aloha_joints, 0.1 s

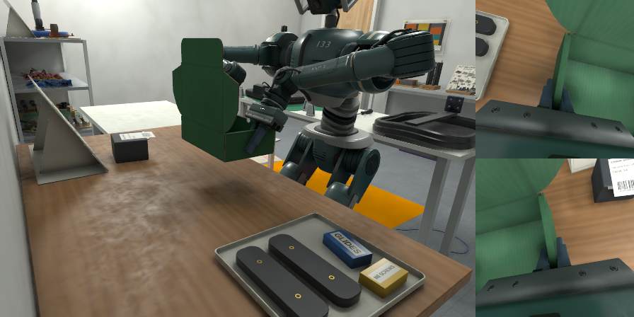R joints 90 34 -100 120 -132 80 -87, 481 -91 134, 59 1 -81, 0 -100 -2, 9. L joints 99 45 -111 125 49 -72 91, 476 154 137, 59 0 -81, 0 -100 0, 9. Torso joints 358. Base. Camera 965 806 399, -54 -77 -34, -82 56 3
[1.735, 0.785, -1.932, 2.187, 0.863, -1.249, 1.584, 0.09, 1.574, 0.600, -1.753, 2.094, -2.304, 1.388, -1.524, 0.09, 0.358, 0.000, 0.000, 0.000]

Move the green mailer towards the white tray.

[1.735, 0.796, -1.931, 2.190, 0.866, -1.233, 1.574, 0.07, 1.572, 0.603, -1.753, 2.096, -2.310, 1.384, -1.521, 0.07, 0.358, 0.000, 0.007, -0.004]
